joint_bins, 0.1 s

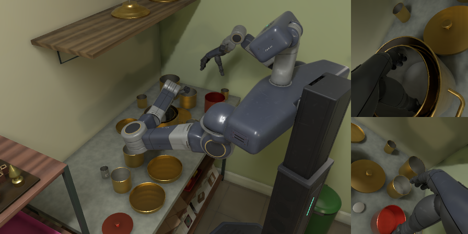R joints 54 80 -56 95 69 -89 17, 539 -262 285, 0 0 -100, 97 24 0, 96, tips 15 -12 123, 21 106 124, 4 106 125, -13 107 122, -28 104 102. L joints 25 77 -84 88 52 -79 54, 547 59 122, -14 5 -99, -98 14 14, 96, tips 11 -5 127, 23 -119 118, 4 -119 125, -14 -117 118, -28 -81 110. Torso joints 524. Base. Camera -352 776 970, 61 -54 -58, -67 -74 -1

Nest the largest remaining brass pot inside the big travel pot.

128 128 128 128 128 128 128 255 128 128 128 128 128 128 128 128 128 128 128 128 128 128 128 128 125 125 127 125 131 129 255 128 128 128 128 128 128 128 128 128 128 128 128 128 128 128 128 128 128 128
